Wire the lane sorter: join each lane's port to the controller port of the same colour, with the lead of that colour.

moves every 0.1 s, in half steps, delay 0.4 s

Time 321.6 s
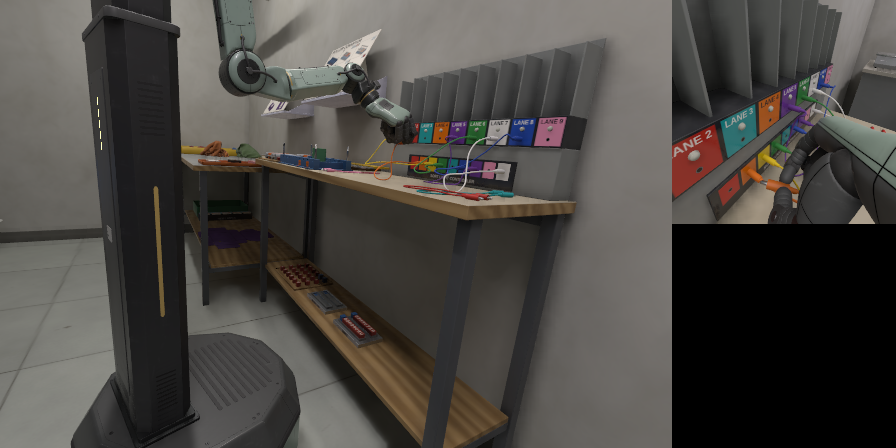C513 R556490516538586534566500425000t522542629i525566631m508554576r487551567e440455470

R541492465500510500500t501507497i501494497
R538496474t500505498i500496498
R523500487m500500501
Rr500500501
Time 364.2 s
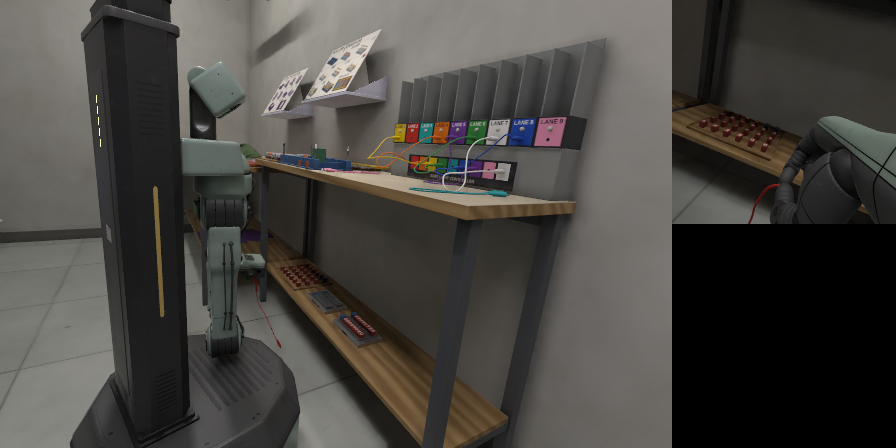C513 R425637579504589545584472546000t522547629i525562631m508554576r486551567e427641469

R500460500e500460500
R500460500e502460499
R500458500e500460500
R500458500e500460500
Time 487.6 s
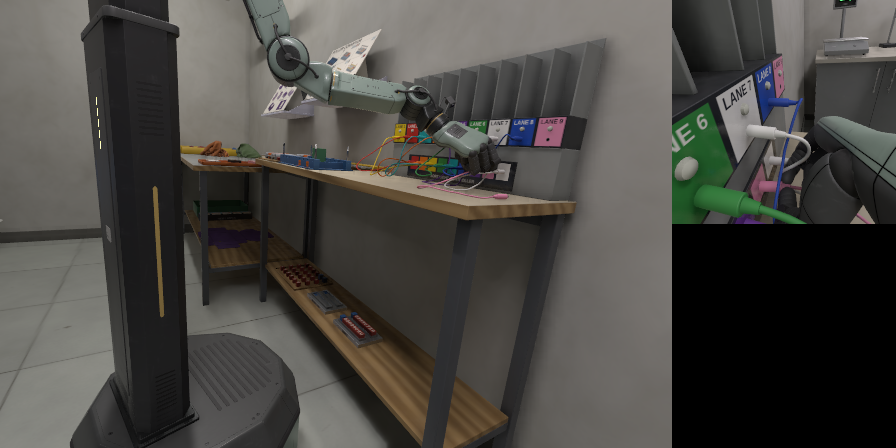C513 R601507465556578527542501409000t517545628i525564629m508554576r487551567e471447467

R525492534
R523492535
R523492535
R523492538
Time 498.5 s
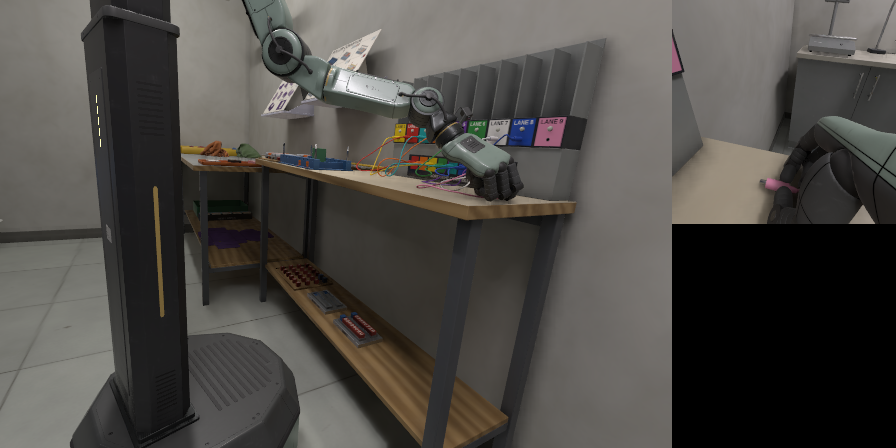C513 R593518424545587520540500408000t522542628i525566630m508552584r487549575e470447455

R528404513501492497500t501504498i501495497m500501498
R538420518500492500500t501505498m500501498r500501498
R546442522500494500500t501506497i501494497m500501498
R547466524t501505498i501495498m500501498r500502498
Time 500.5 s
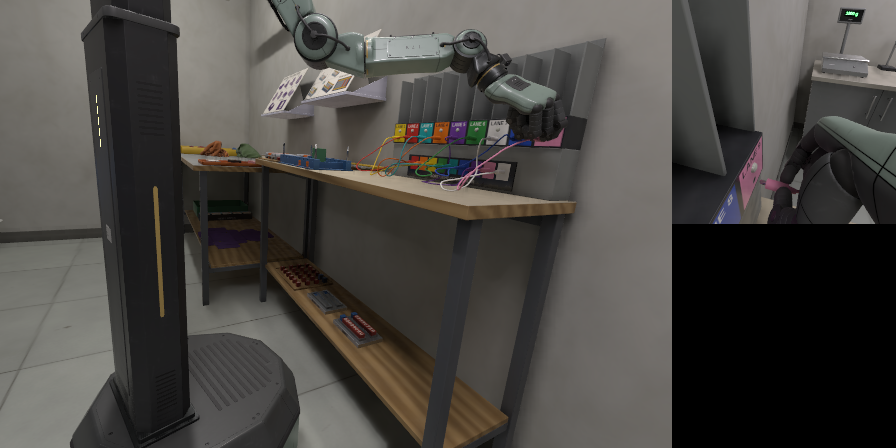C513 R616486434546586522542500409000t523541629i525566631m508553577r487551569e488437457

hold
hold
R500500500t500507497i501493497m500500501
R503500501t501511495i502490495
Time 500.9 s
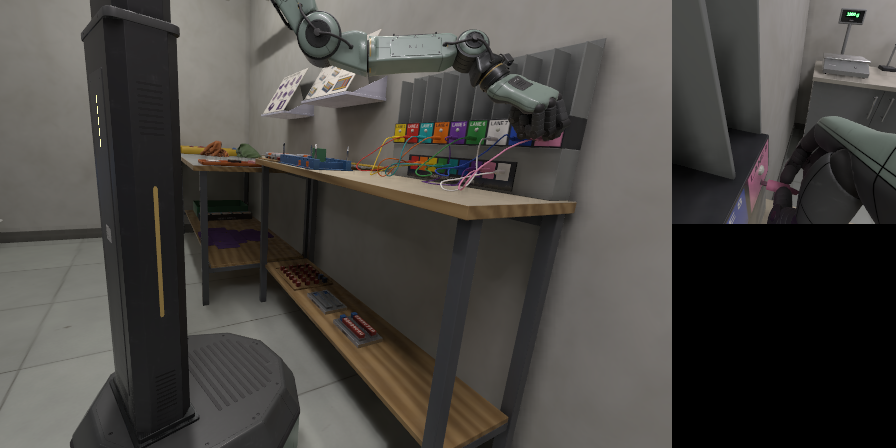C513 R617486435546586522542500409000t523541628i525566631m508553578r487551569e489436457

Rt501513494i502488494m500500499r500500499
R504498502i502488493
R507498507m500501498r500501499
R513498508t502515493i503485491
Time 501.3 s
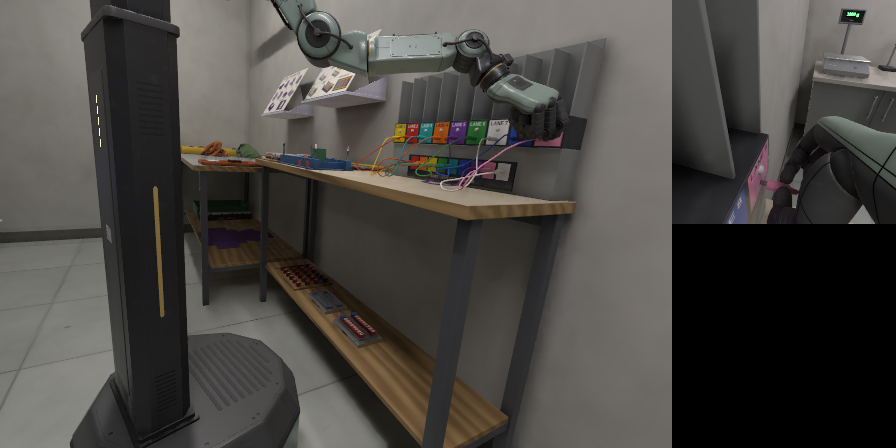C513 R617486435546586522542500409000t523542628i525566631m508553578r487551569e489436457

R517496510t503518491i504483489
R521494513t504520489i504481487m500500499r500500499
R520496515t505522488i504478485
R520494515t507524486i506477483
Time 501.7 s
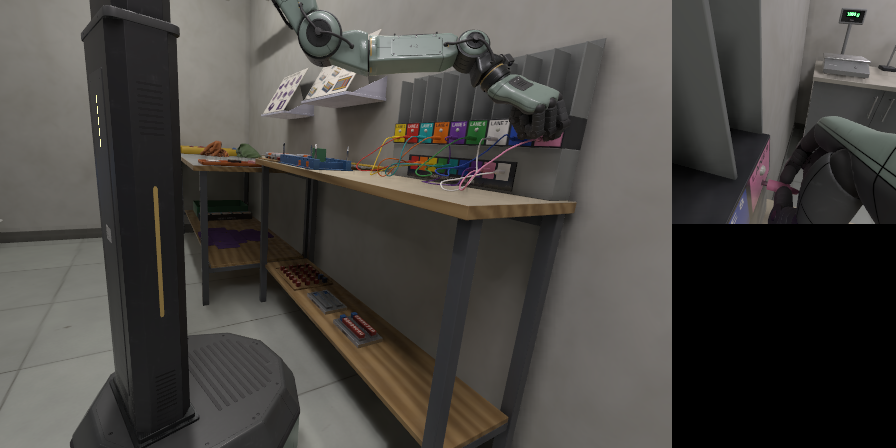C513 R618486435546586521542500409000t522542628i525566632m508554577r487551568e490435457

Rt508525485i506475481
R513496508
Rt506524485
hold
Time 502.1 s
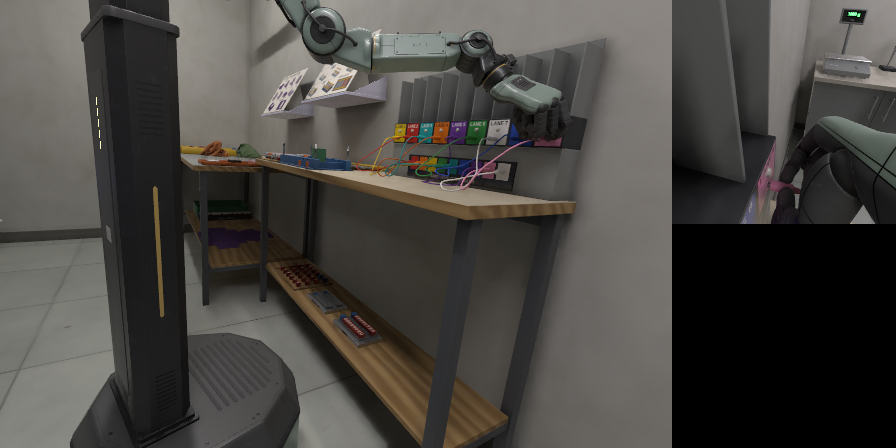C513 R620485437546586522542500409000t520543628i525566632m508554576r487552567e493434458

Rt505519490i505480487
R510496508t502507497i502493496
R509496506t500499500i500501500
R506496506
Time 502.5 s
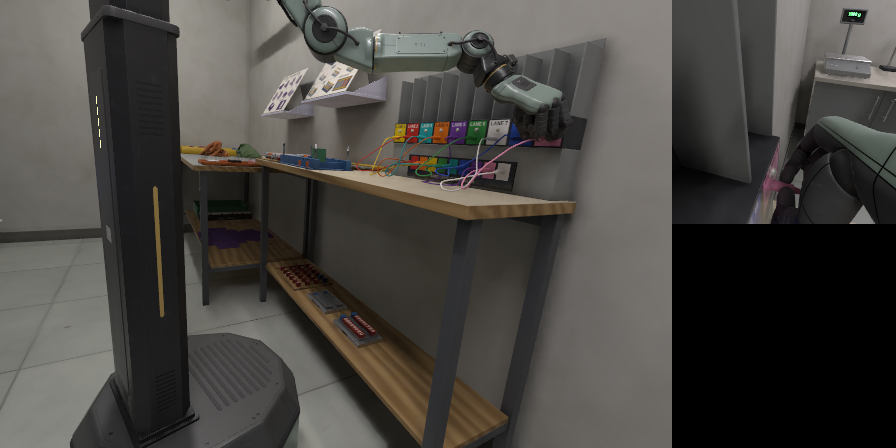C513 R620485437545586521542501409000t520543628i524566632m508554576r487552567e493433458

R501496502t501498500
R494498499i499501500
R489496495t500497500i500503499
R475488488t500494500i499508498m500499504r500499504
R461480481500498500500t501492501i499509499m500499507r500499506
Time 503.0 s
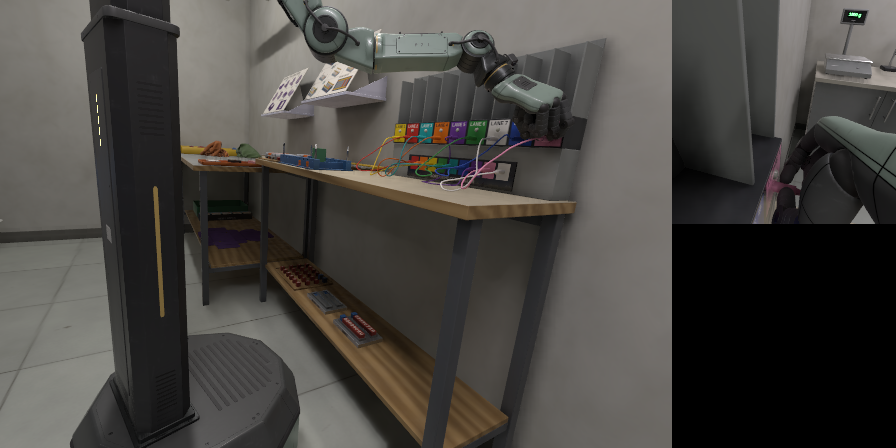C513 R621485438546586522542500409000t519543628i524568632m508554576r487552567e493434458

R442474479500496500500t502495500i499506499m500500507r500499506
R426470480500494500500t502499501i500502500m499500507r500499506
R416478497498492501500t501501500m499500506r500499506
R411488522498492501500m500499505r500498505
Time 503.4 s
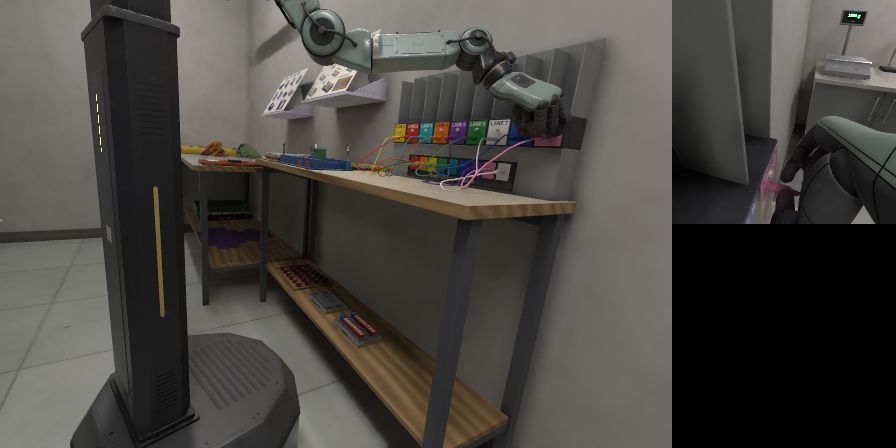C513 R617483436546586522542500409007t520538628i524574631m508553578r487551569e488437457

R415500543501494502500i500499500m500500502r500499503
R425508553m500500502
R444510552
R461508546
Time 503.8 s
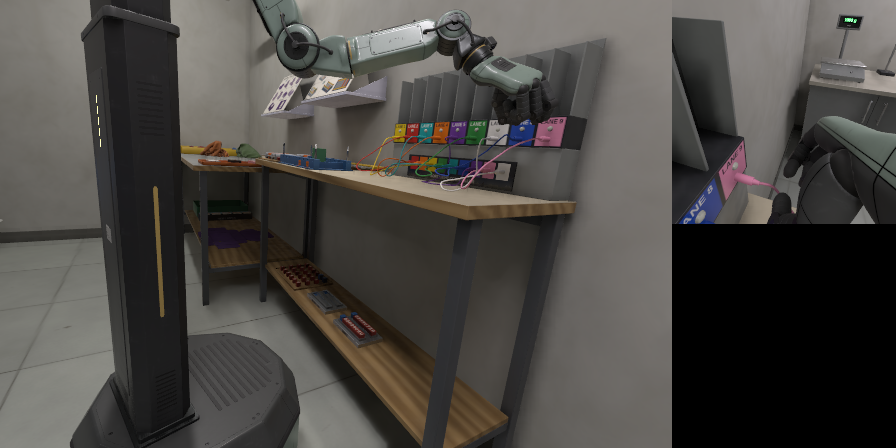C513 R600477434545586523547500411011t522535629i523578631m508553587r487549578e471447457

R479506529
hold
hold
hold
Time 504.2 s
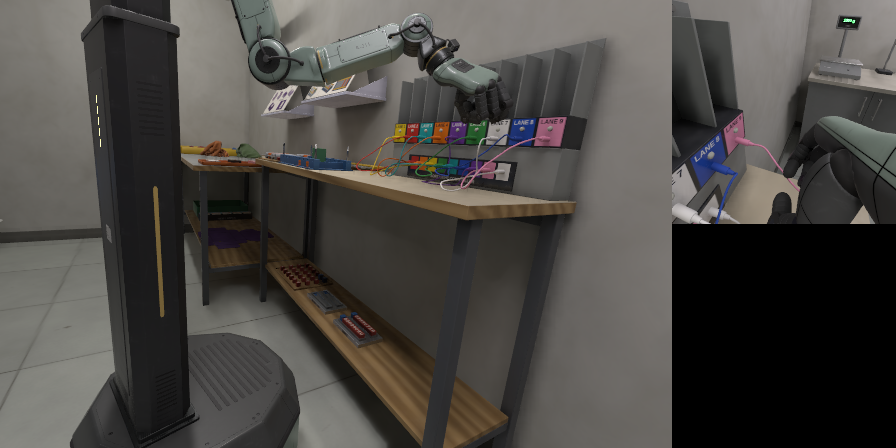C513 R585478444544586524548500412010t522535629i523577631m508553589r487548579e458452461

R501518497504498502500t501501500i500498500
R502538496508500502500t501500500i500499500
R504552492511500502500t501506498i501494497m500500498r500500499
R506560491514500503500t500501500i500499500m500500501r500500501
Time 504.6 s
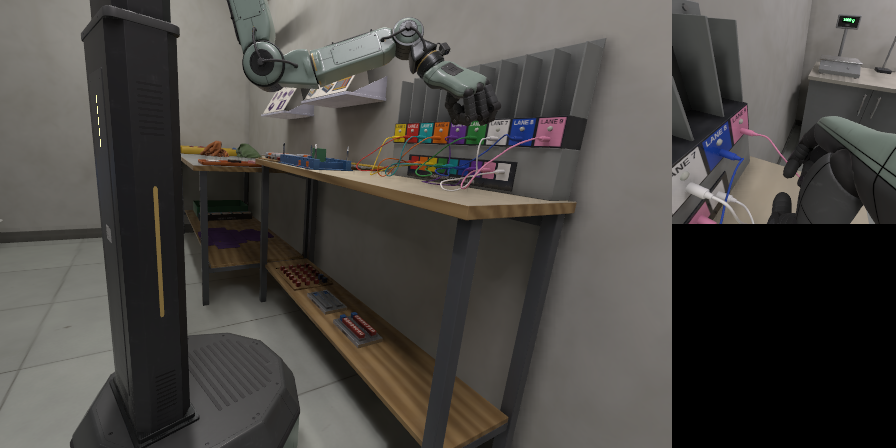C513 R584479447544587524548500412010t522535629i523577631m508553589r487548579e457452461

R512562497515500504500t500501500i500498500m500500501r500500501
R522558504512500504500t500506498i501493498m500500498r500500498
R534546515507500503500t500500501i500501500m500501500r500500499
R544534523m500500501r500500501
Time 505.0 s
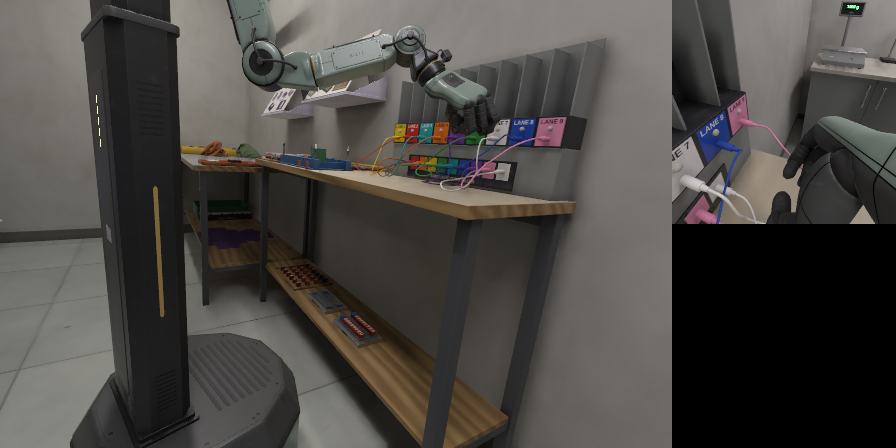C513 R584488446542586530549507413006t523538628i524573629m508553588r487548579e457452460

R549526530r500500501
R550522531r500500501
R546518529
R541516525
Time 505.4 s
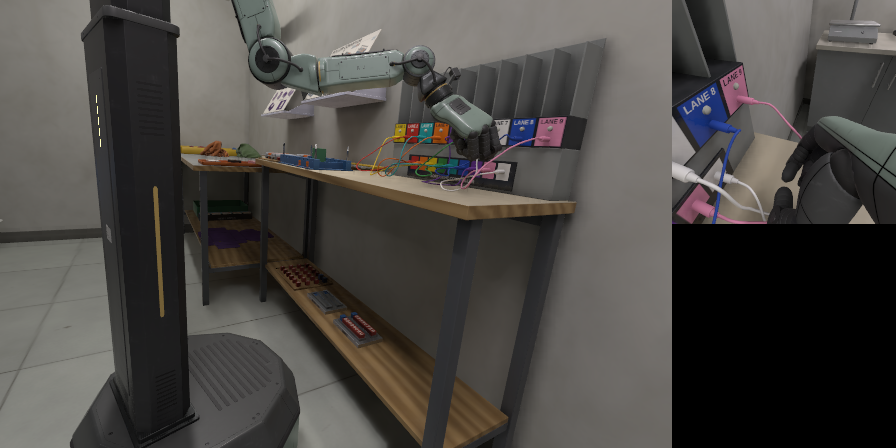C513 R590500448540584537548515414003t523540628i524572629m508553589r487548579e465449459

R532512519
R521508513
R510504508
hold
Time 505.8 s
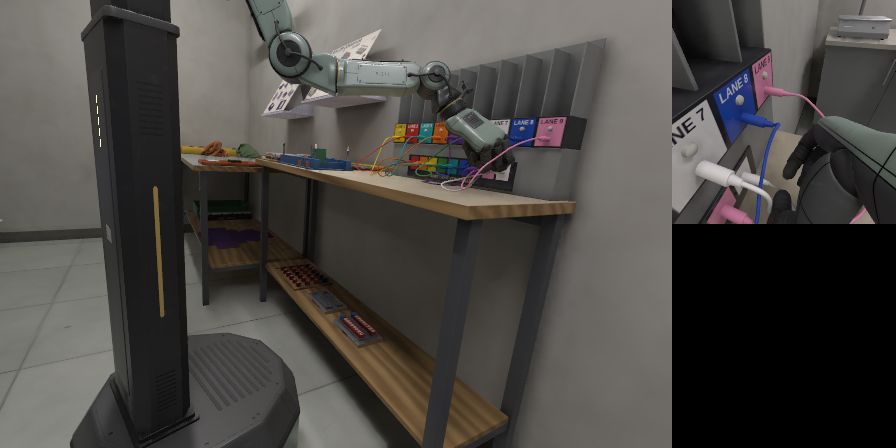C513 R601505455539584537548515414007t522538629i524575630m508552590r487548580e476445461

Rt500501499
hold
hold
Rt500502500i500498500
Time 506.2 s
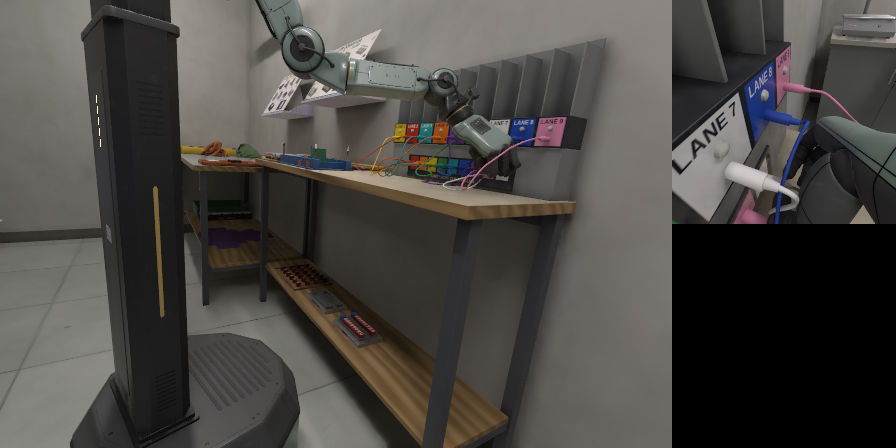C513 R605507457540584537548515414007t522538629i524575630m508552590r487548580e479443462

Rt500504500i500496500
Ri500496500
Ri501495500
Rt500502500i501495500
Rt500502500i500501500
Rt500503500i499502500
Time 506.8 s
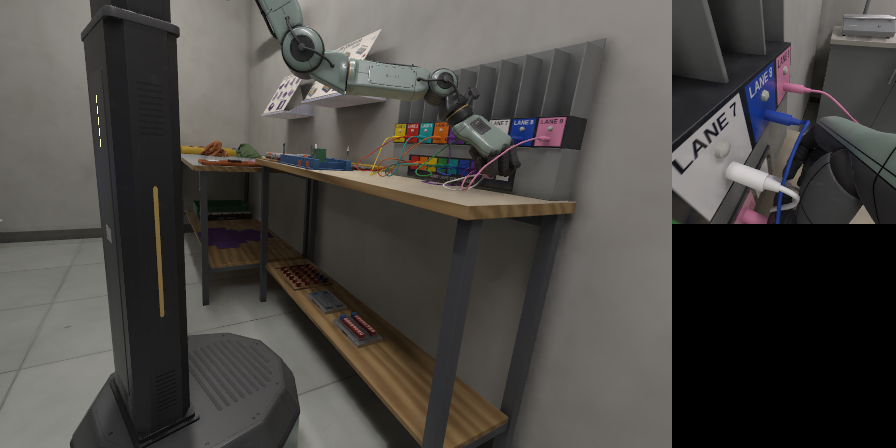C513 R605507457540584537548515414002t522541628i524572630m508552590r487548580e479443462

Rt500503500
Rt500504500
Rt501503498i501496498m500500499r500500499
Rt502509495i502489495m500500496r500500497
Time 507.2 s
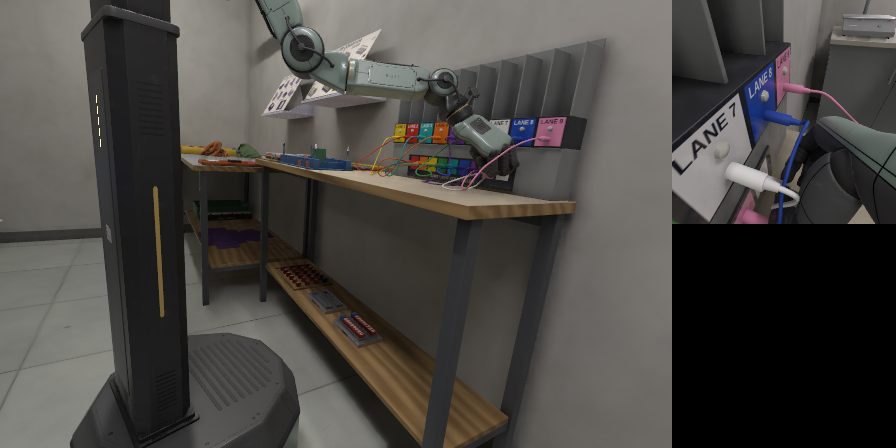C513 R605507457540584537548515414000t522543628i525570630m508552590r487548580e479443462

Rt502513493i503486493r500500496
Rt502513493m500500496r500500496
Rt502515492i503485492m500500496r500500497
Rt502517490i502483490m500500496r500500497
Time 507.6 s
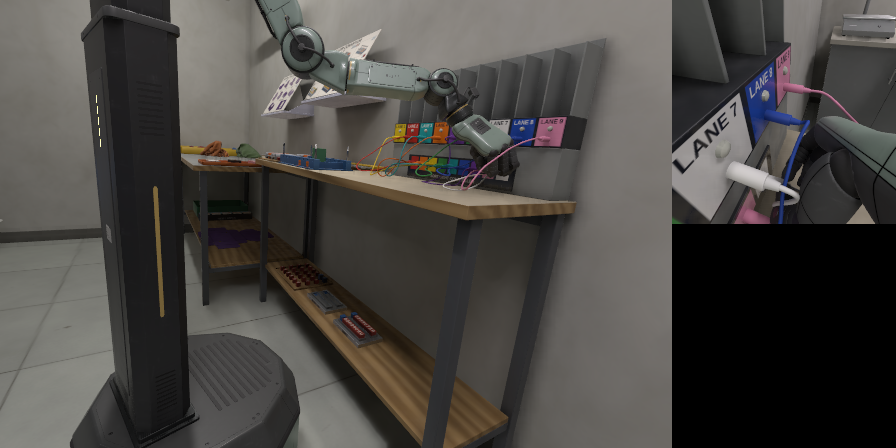C513 R605507457540584537548515414000t522546628i524570630m508553589r487548579e479443462

Rt503519489i501481489m500500496r500500497
Rt503520488m500500496r500501497
R503498505i500480488m500500496r500501497
R503500505500500500500m500500497r500501497
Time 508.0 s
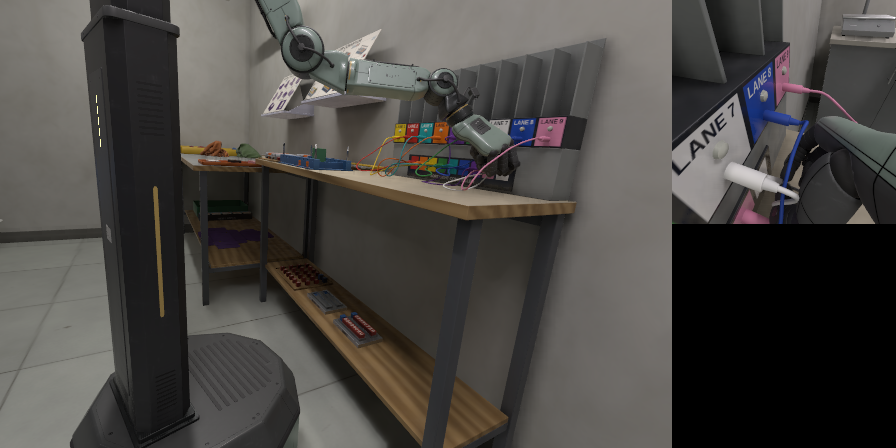C513 R605507456540584537548515414000t522546629i529570631m508553584r487548575e479443462

R511498509m500501497r500501497
R516498513
R521496517
R525494519r499502499
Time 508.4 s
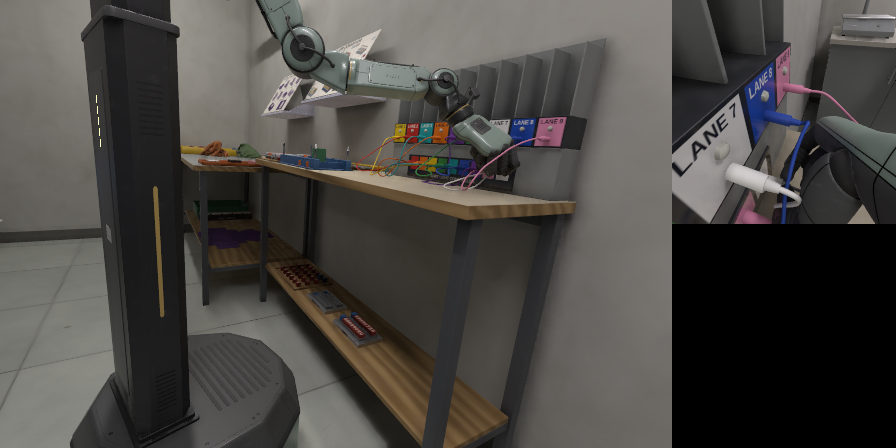C513 R605507457540584537548515414000t520546629i525569631m508553578r487549571e480443462

hold
R521494517
hold
hold
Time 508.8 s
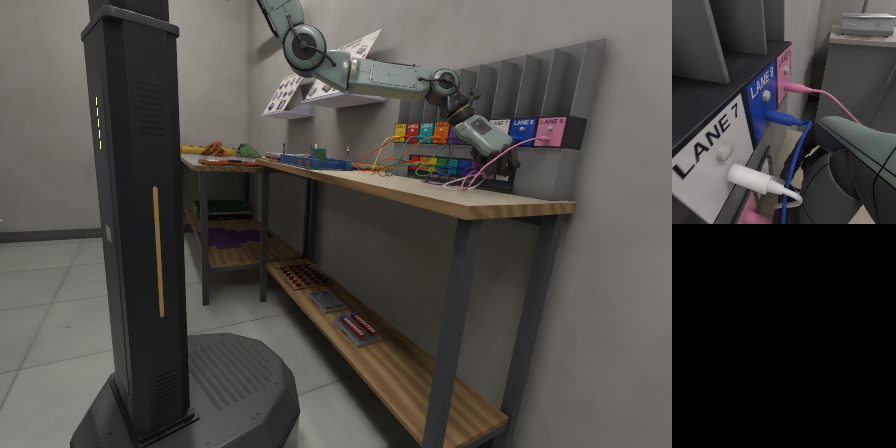C513 R606507457540584537547516413000t518547628i526569630m508554576r487550568e482441462

R516494513
R512496511t507511494i501487493m500499503r501498503
R510496508t506499499i500498498m500500507r501497508
R505496504t504492501i499506500m500497510r500498507
R502496503t504490501i499507500m500500506r500499507
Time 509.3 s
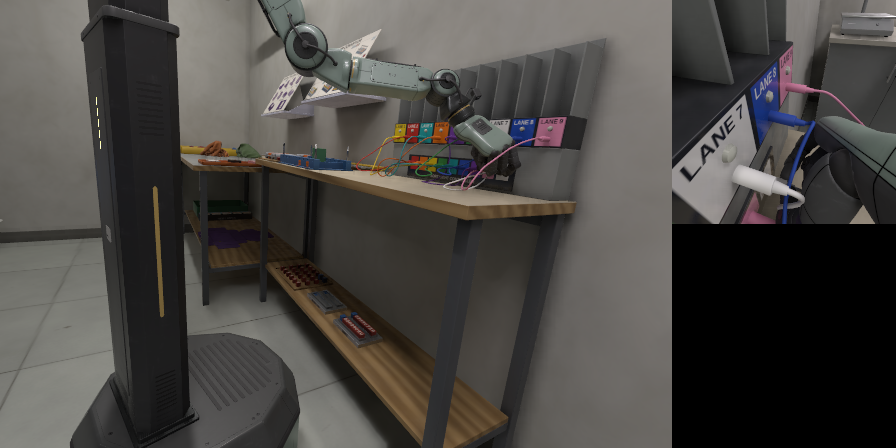C513 R606507458540584537547516413000t517547628i526569631m508554576r486552567e481442462

R496496498t504491501i499506500m500500503r500499506
R479492487t504494501i500502500m500500503
R463484474m500500503
R444474463494500499500t502498501m500500503
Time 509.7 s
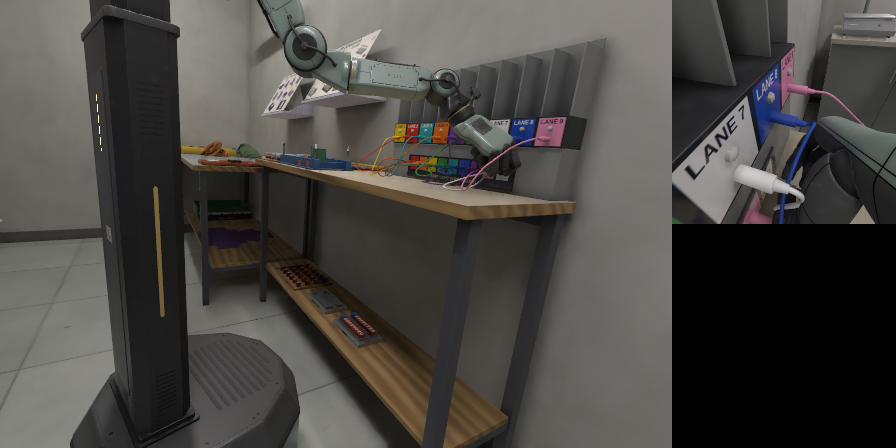C513 R607506458540584537548515414003t520540628i524574630m508551585r486549576e481442462

R428468457488500496500t499502500m500501502
R420464460482500495500i500499500
R423458472479500495500
R433446497485500496500
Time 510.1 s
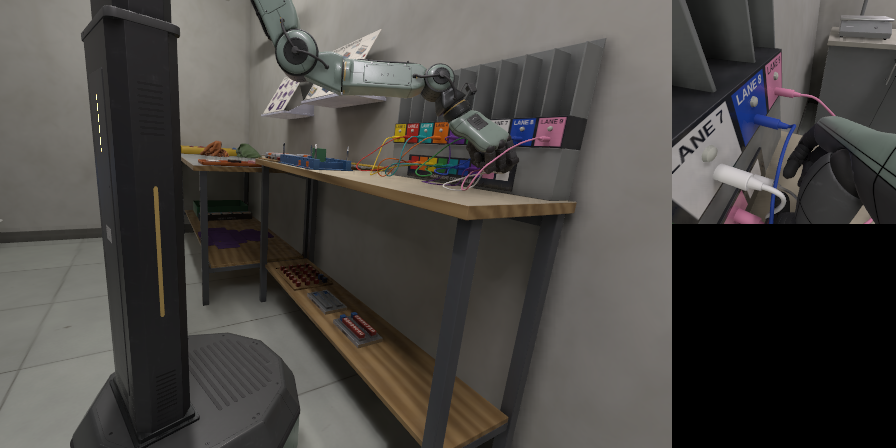C513 R599503453540584536548513414010t524535629i524576630m508552589r487548580e472447461

R444436524
R451438545
R454446560
R458462577
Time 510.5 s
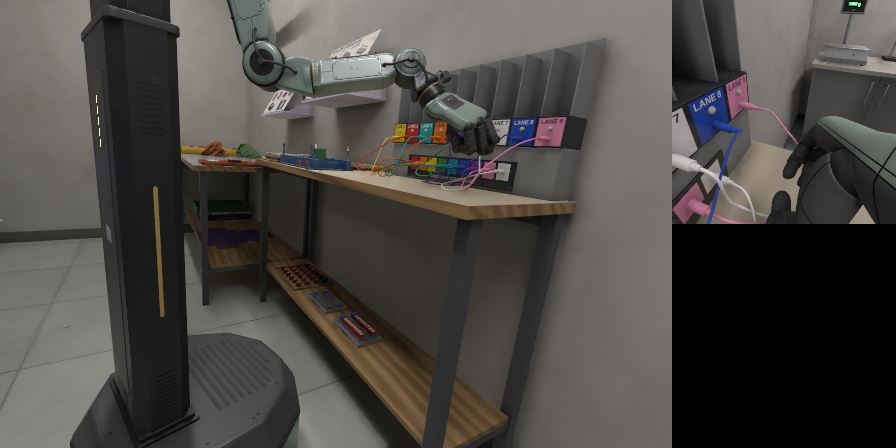C513 R582492447544586525548500413008t523537629i524575630m508553590r487548580e454453461

R460480587
R462492593
R462498593
R463500595
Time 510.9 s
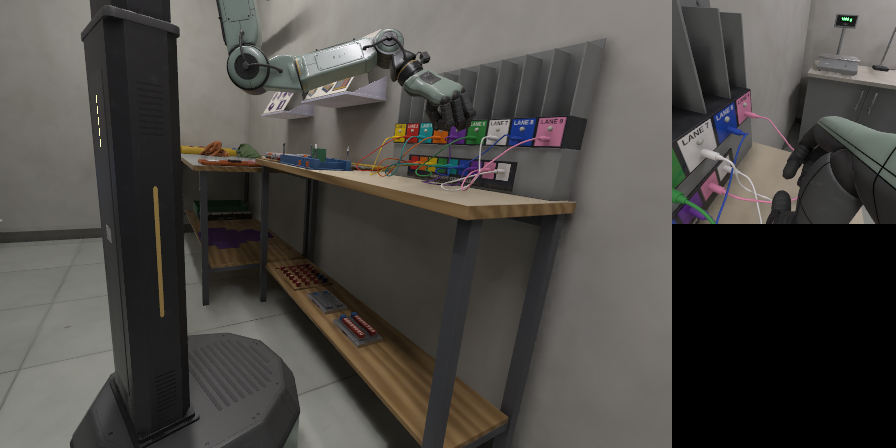C513 R572481459544586524548500412008t523537629i524575630m508553590r487548580e445455464

R464500594
R465500591
R466500586
R470498573
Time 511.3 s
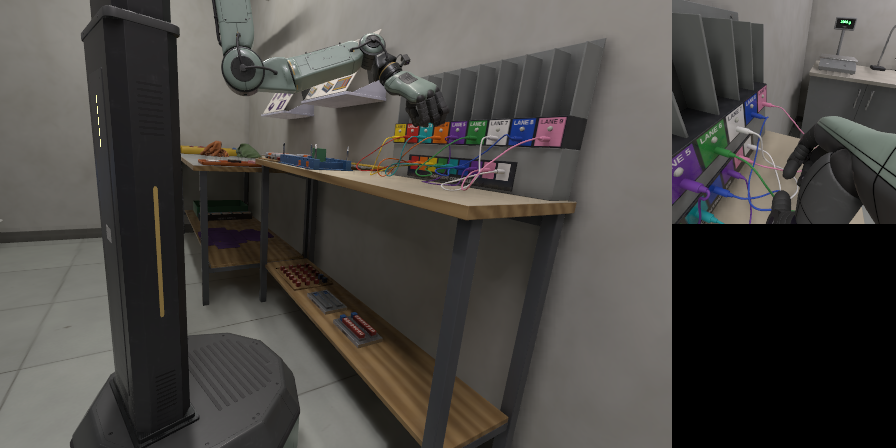C513 R563479480544586524548499412008t523537629i524575630m508553590r487548580e441455466

R478500556
R490500531
R497500509
hold
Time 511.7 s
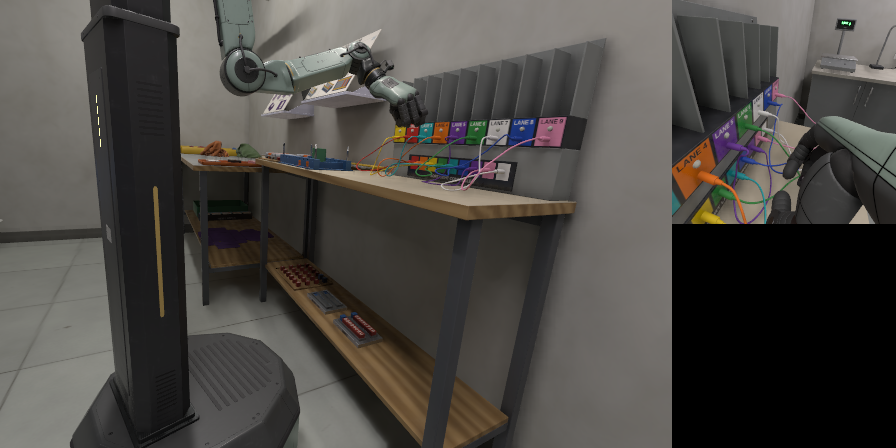C513 R556479498544586524548499412008t523537629i524575630m508553590r487548580e440455469

hold
Ri500500501
Rt500497504i499504506m500500504r500500501
Rt500484515i497520517m499503522r500498515
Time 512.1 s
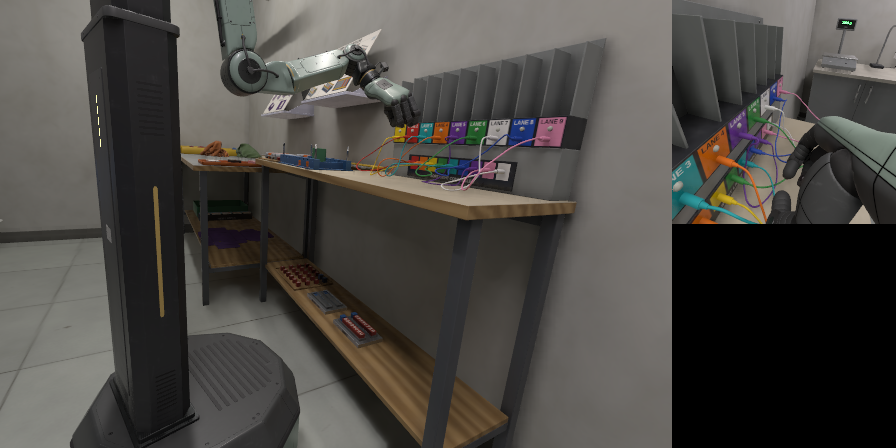C513 R554479502544587524548500413008t523537629i524575630m508553590r487548580e440455470

Rt500469520i500537519m497527549r498510543
Rt500458513i503542509m497564552r497554562
Rt498467503i506527500m499561533r496574547
Rt497482498i504512498m500544509r499563518
Rm500519500
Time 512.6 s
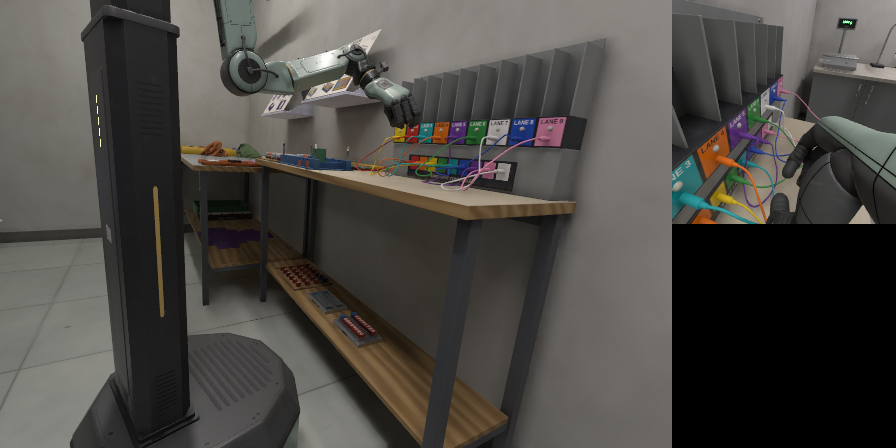C513 R554479502544587524549500413025t523527640i521589645m507553606r487546590e440455470

Rt499498500r501511498
Rm500503500
R498500504500498500500t500507501i500495501m500497500r500499499
R483498518497490502500t500511501i500492501m500493500r500494500
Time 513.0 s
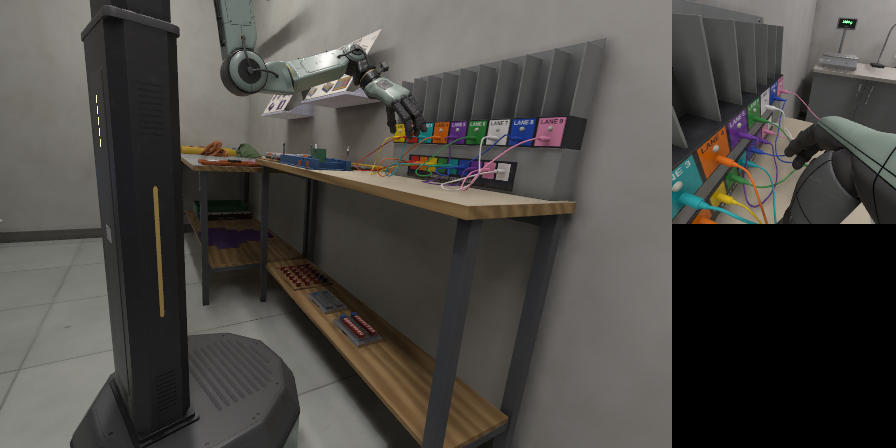C513 R554479502544587524549500413115t520489648i527625649m505621650r483620647e440455470

R465498533495480503500t500512501i500490501m500490500r500491500
R451498545494472506500t499511500i500490500m500490500r500490500
R444494552493468507500t499511500i500490500m500490500r500490500
R441494556490466507500t500511500i500490500m500489500r500490500
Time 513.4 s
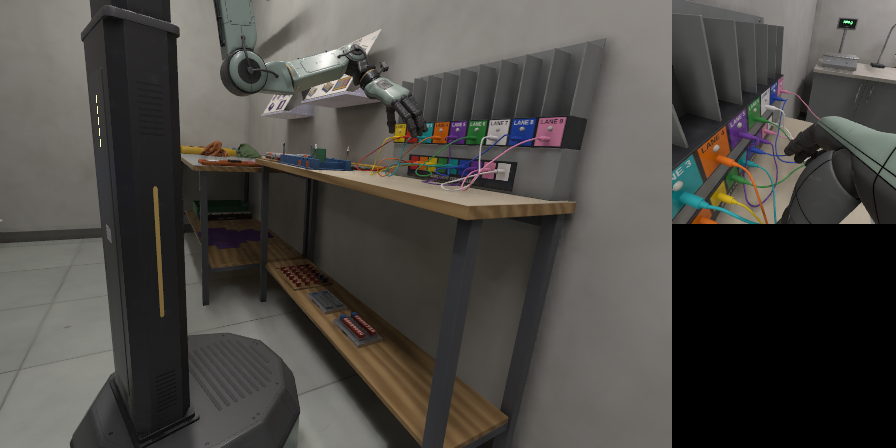C513 R553479503543587525550500413112t520492648i527622650m505624650r484624645e440455469

R443496558491466508500t500511500i500490500m500489500r500489500
R443498555493466507500t500511500i500489500m500489500r500489500
R443496555493466507500t500510500i500489500m500489500r500489500
R443496558493464507500t500509500i500489500m500489500r500489500
